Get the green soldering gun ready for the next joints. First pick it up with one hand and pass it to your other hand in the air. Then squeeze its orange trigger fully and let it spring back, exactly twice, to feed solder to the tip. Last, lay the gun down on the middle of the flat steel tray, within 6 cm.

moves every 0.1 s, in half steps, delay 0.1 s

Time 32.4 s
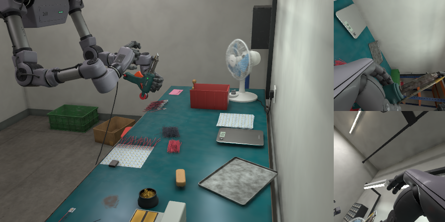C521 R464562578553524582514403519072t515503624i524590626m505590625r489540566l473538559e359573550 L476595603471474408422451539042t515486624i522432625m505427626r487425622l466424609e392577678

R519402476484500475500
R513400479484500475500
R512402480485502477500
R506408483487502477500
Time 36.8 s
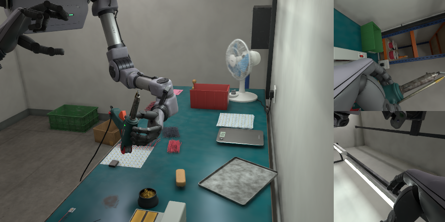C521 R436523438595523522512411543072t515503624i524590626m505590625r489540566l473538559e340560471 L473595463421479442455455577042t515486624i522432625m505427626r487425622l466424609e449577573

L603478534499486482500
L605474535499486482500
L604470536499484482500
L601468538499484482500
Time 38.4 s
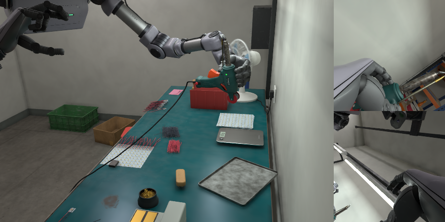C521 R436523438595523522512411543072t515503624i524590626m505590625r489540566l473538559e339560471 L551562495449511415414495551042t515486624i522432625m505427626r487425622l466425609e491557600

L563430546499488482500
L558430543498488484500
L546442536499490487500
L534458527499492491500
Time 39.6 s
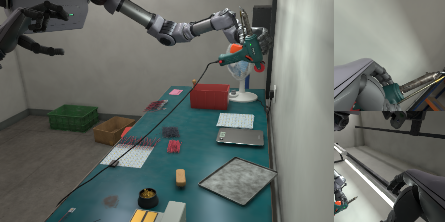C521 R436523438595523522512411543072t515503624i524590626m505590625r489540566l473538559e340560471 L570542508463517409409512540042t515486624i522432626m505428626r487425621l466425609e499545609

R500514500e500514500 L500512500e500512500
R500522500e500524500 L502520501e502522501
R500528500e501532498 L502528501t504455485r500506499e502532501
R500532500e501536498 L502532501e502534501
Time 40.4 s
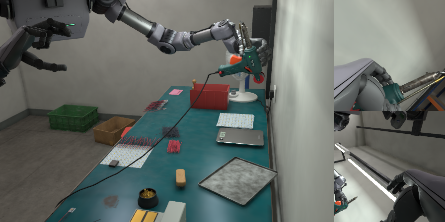C521 R436534438595523522512411543072t515503624i524590626m505590625r489540566l473538559e339571471 L570554508463517409409512540042t515486624i522432626m505428626r487425621l466425609e499556609

R502546501e502544501 L500546500e500544500
R503544499e500544500 L500542500e500542500
R500544500e500542500 L500542500e500542500
R500540500e500542500 L502540501e500542500
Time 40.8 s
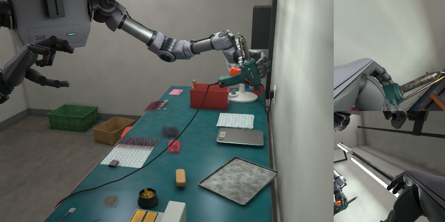C521 R436544438595523522512410543072t515503624i524590626m505590625r489540566l473538559e340580472 L570564508462517409409512540042t515486624i522432626m505428626r487425621l466425609e499565609

R500542500e500544500 L502542501e500542500
R500542500e501542498 L502538501e502542501
R500544500e500544500 L500542500e500544500
R500542500e500544500 L500540500e500542500
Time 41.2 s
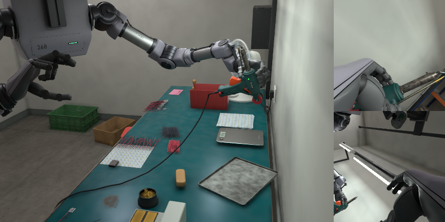C521 R436553438595523522512411543072t515503624i524590626m505590625r489540566l473538559e339589472 L570573508462517409409512540042t515486624i522432626m505428626r487425621l466425609e499574609

R501542498e500544500 L500542500e500544500
R500544500e500544500 L500542500e500542500
R500544500e500544500 L502544501e500544500
R500542500e500544500 L502542501e500544500
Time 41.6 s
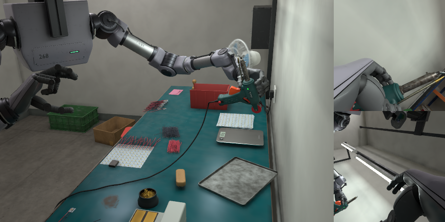C521 R436562438595523522512411543072t515503624i524590626m505590625r489540566l473538559e339598472 L570581508462517409409512540042t515486624i522432626m505428626r487425621l466425609e499583609

R501544498e500544500 L500544500e500544500
R503544499e500544500 L501542498e500544500
R502544501e500544500 L500542500e500544500
R500542500e500544500 L502542501e500542500
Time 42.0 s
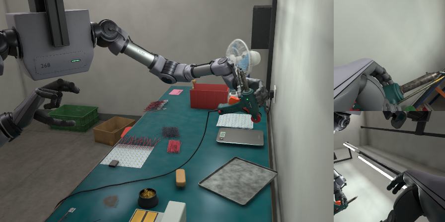C521 R436571438595523522512411543072t515503624i524590626m505590625r489540566l473538559e340607472 L570591508462517409409512540042t515486624i522432626m505428626r487425621l466425609e499592609

R500542500e500544500 L502542501e500544500
R500544500e500544500 L500542500e500544500
R500546500e500544500 L500542500e500544500
R500542500e500542500 L500540500e500542500
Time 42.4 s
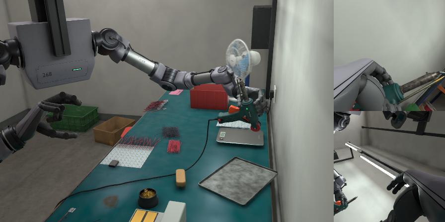C521 R436580438595523522512411543072t515503624i524590626m505590625r489540566l473538559e339616472 L570600508462517409409512540042t515486624i522432626m505428626r487425621l466425609e499601609

R500540500e500542500 L500540500e500542500
R502544501e500544500 L500544500e500544500
R500544500e500544500 L502542501e500542500
R500542500e500542500 L502542501e500542500
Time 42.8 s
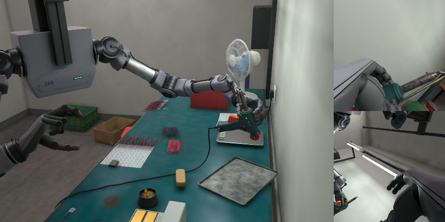C521 R436589438595523522512411543072t515503624i524590626m505590625r489540566l473538559e339625472 L570609508462517409409512540042t515486624i522432626m505428626r487425621l466425609e499610609

R501540498e500542500 L502540501e500542500
R503542499e500544500 L501542498e500544500
R500544500e500544500 L500542500e500544500
R500544500e500544500 L500542500e500544500
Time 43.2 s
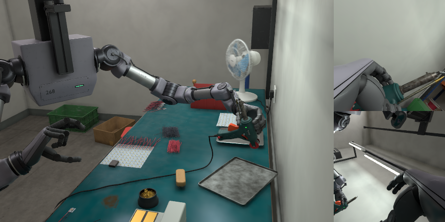C521 R436598438595523522512411543072t515503624i524590626m505590625r489540566l473538559e340634472 L570617508462517409409512540042t515486624i522432626m505428626r487425621l466425609e499619609

R500542500e500544500 L500540500e502544501
R500532500e502540496 L500532500e502540501
R500526500e502534496 L502524501e502534501
R500516500e501522498 L502516501e502522501
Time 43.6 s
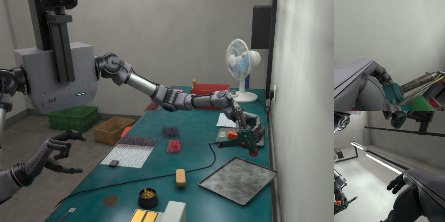C521 R436606438595523522512410543072t515503624i524590626m505590625r489540566l473538559e339643471 L570626508462517409409512540042t515486624i522432626m505428626r487425621l466425609e499628609

R502510501
L501502498
hold
L500502500
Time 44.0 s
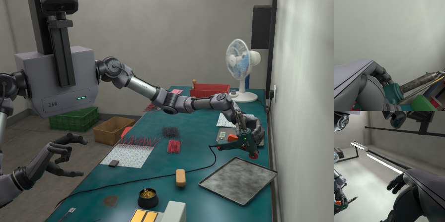C521 R436608438595523522512411543072t515503624i524590626m505590625r489540566l473538559e340645471 L570628508462517409409512540042t515486624i522432626m505428626r487425621l466425609e499630609

hold
hold
hold
R501500498 L510506508499498497500
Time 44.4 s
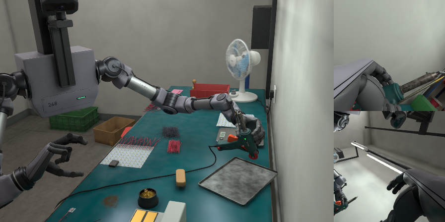C521 R436608438595523522512411543072t515503624i524590626m505590625r489540566l473538559e340645471 L570628508462517409409512540042t515486624i522432626m505428626r487425621l466425609e499630609

L518516518500494496500
L528528531499492493500
L532540537499490493500
L532556533501490492500
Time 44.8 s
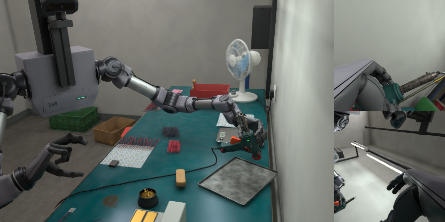C521 R436608438595523522512411543072t515503624i524590626m505590625r489540566l473538559e340645471 L574632512467517407408516536042t515486624i522432626m505428626r487425621l466425609e499630611

L528566522506492490500
L513560499517496490500
L498544478530498491500
L492526466537500489500
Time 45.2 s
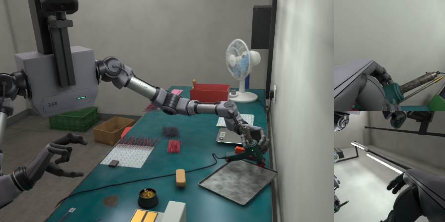C521 R436608438595523522512411543072t515503624i524590626m505590625r489540566l473538559e340645471 L578645515472527408408519533042t516486624i522432626m505428626r487425621l466425609e499631609

L491514464537500489500
L493508465537500489500
L492510466537500489500
L492512466537500489500
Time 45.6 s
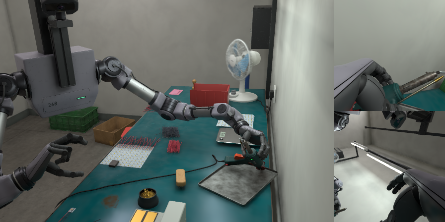C521 R436608438595523522512411543072t515503624i524590626m505590625r489540566l473538559e340645471 L577649508475552418409516538042t516486624i522432626m505428626r487425621l466425609e497635601

L491514468538500487500
L493514469538500487500
R500500500 L495518470539500490500
L495520470539500490500
